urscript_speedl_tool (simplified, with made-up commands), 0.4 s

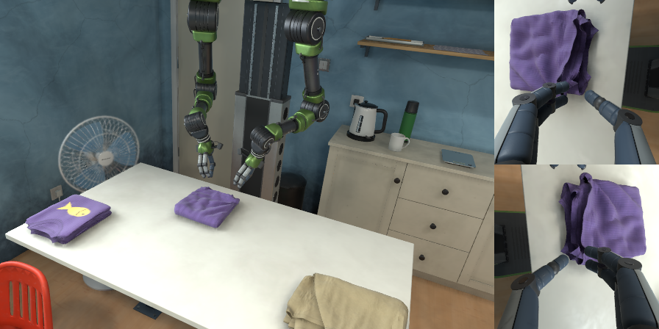R -117 709 1392, 17 88 -45, -39 -36 -85, 23, tips 0 -21 146, 12 20 146, -12 20 147. L 22 710 1327, -45 88 -16, 38 36 85, 23, tips 0 21 146, 12 -19 146, -12 -20 147. Base. Camera 798, 3 42 91, 100 -7 0

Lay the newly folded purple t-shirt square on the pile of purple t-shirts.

right: speedl(in_tool([0.007, 0.011, -0.018, -0.03, 0.00, -0.01]), a=5)
right: rq_move(208)
right: set_thumb([0.000, 0.000, 0.000])
right: set_index([0.000, 0.000, 0.000])
right: set_middle([0.000, 0.000, 0.000])
left: speedl(in_tool([0.006, -0.011, -0.018, 0.04, -0.01, 0.01]), a=5)
left: rq_move(207)
left: set_thumb([0.000, 0.000, 0.000])
left: set_index([0.000, 0.000, 0.000])
left: set_middle([0.000, 0.000, 0.000])
set_base([0.000, 0.000, 0.000])
